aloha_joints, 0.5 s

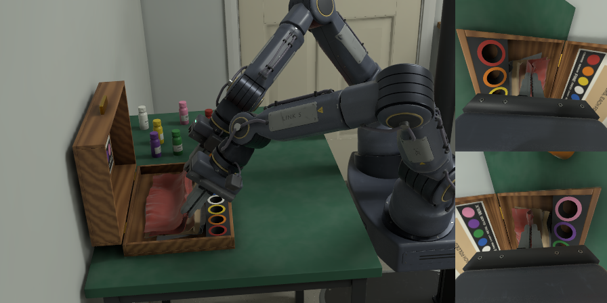R joints -31 43 7 86 -64 45 -17, 584 45 54, 62 1 -78, -78 -1 -62, 3. L joints 31 28 45 102 -74 39 -39, 586 233 54, 63 1 -78, 78 1 63, 3. Torso joints 317. Base. Camera 508 1302 734, -1 -89 -46, -100 4 -6
[0.538, 0.482, 0.781, 1.777, -1.290, 0.673, -0.676, 0.03, -0.543, 0.755, 0.123, 1.502, -1.113, 0.786, -0.301, 0.03, 0.317, 0.000, 0.000, 0.000]

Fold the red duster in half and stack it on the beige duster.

[0.540, 0.473, 0.775, 1.798, -1.300, 0.661, -0.658, 0.03, -0.554, 0.750, 0.112, 1.528, -1.131, 0.777, -0.270, 0.00, 0.317, 0.000, 0.000, 0.000]
